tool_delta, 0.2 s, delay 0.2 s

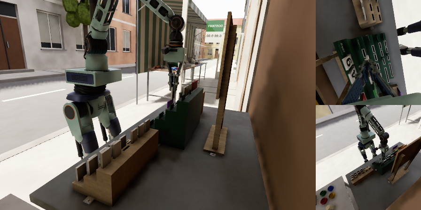R 81 158 846, 0 100 0, -92 0 40, 6. Base. Camera 422, 1 29 96, 100 -4 0

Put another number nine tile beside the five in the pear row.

R475486508500499500494 B500500500
